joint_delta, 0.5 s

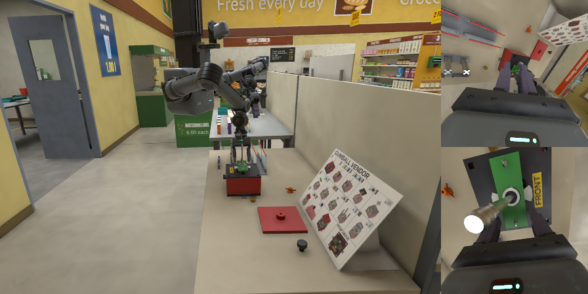R joints 108 26 -128 119 -67 -6 60, 414 -194 148, 11 -19 -98, -89 -46 -1, 62. L joints 116 44 -101 137 -56 -7 46, 407 52 342, 37 -43 -82, 53 -63 57, 20. Torso joints 421. Base. Camera 885 -1326 631, -44 84 -32, 89 46 -3

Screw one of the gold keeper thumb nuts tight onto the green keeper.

R623534556554441617459500 L499500499500501498499500 T501 B500500500
